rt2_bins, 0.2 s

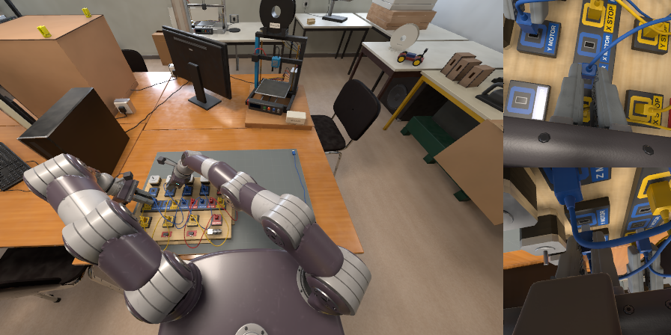R 457 351 88, -1 64 -77, -100 -1 1, 14. L 388 418 88, 1 -62 -78, -100 0 -1, 14. Base. Camera 18 1 764, 62 -2 -79, -3 -100 0

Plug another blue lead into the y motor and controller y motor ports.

0 129 128 124 128 128 128 255 128 128 125 128 128 128 255 128 128 128
